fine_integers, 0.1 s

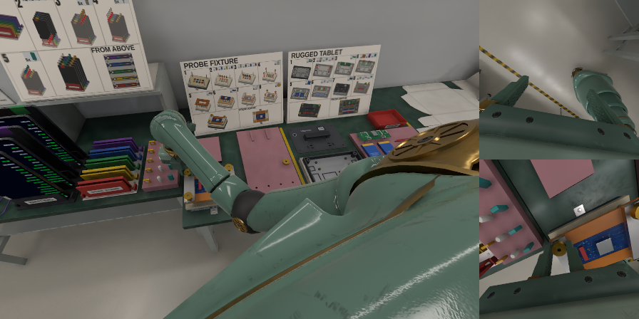R 500 -125 76, 0 -1 -100, -68 -74 0, 26. L 323 470 199, 0 0 -100, 0 -100 0, 110. Base. Head -38 53. Camera 114 -45 624, 47 -37 -80, -62 -79 0
50043,-12512,7638,29226,-11405,67,2566,32276,47043,19858,-31413,-15,17,11000,0,0,0,-6644,9328

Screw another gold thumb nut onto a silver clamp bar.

49792,-12389,7490,25588,-18129,44,7,32187,47040,19896,-31411,-13,-3,11000,-2,4,0,-6621,9327
